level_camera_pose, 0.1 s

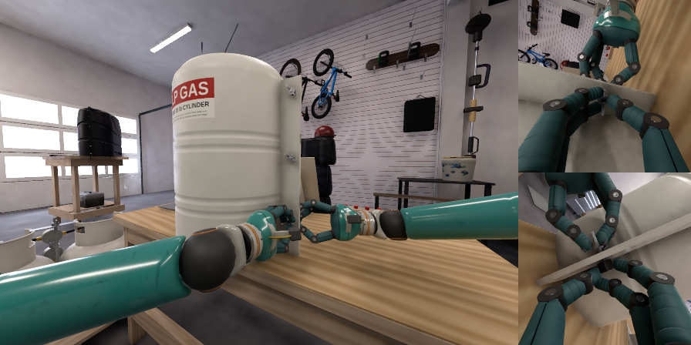R 103 151 452, -99 0 14, 5 -93 36, 0, tips 0 -12 144, 12 18 147, -12 -7 141. L 69 147 410, 58 10 81, 13 97 -21, 6, tips 0 13 146, 12 -10 146, -12 -11 146. Base. Head -6 3. Camera 856, 0 5 100, 100 0 0
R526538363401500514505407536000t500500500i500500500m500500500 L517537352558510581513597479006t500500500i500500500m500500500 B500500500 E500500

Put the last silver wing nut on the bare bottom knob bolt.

Rt500522489i500470485m500490493 L517537353558510581513597479000t500496498i500503499m500502499
